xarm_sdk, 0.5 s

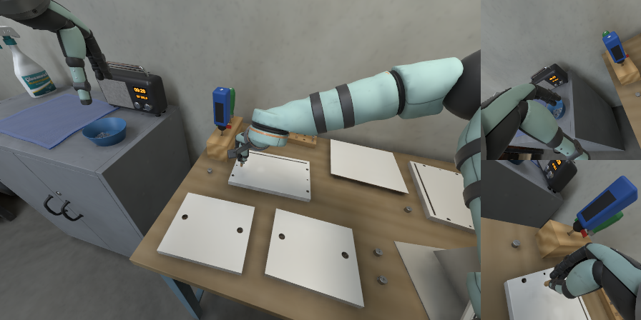R 566 -139 71, 4 0 -100, 99 9 4, 0, tips 13 33 104, 19 44 105, 5 48 105. L 522 124 317, 0 0 -100, -100 0 0, 81, tips 13 10 103, 18 -89 104, 3 -90 105. Base. Head -14 32. Camera 178 -22 440, 71 -20 -68, -24 -97 5
right.set_servo_cartesian([565.7, -139.2, 70.9, 177.8, 0.3, 95.3])
right.set_gripper_position(2)
right.move_thumb(13.0, 33.2, 103.7)
right.move_index(19.2, 44.1, 104.8)
right.move_middle(5.4, 47.9, 104.9)
left.set_servo_cartesian([522.3, 123.7, 316.7, 179.9, 0.0, -89.9])
left.set_gripper_position(850)
left.move_thumb(12.7, 10.3, 103.3)
left.move_index(17.8, -89.0, 104.3)
left.move_middle(3.4, -89.5, 105.2)
base.move(0.0, 0.0, 0.0)
head.move(-14.0, 32.3)

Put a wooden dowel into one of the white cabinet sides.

right.set_servo_cartesian([554.6, -110.4, 54.8, 178.1, -0.1, 105.2])
right.set_gripper_position(0)
right.move_thumb(13.0, 35.3, 102.8)
right.move_index(19.1, 43.6, 104.7)
right.move_middle(5.3, 46.2, 104.0)
left.set_servo_cartesian([522.5, 123.8, 316.6, 180.0, 0.0, -89.9])
base.move(0.1, 0.0, 0.0)
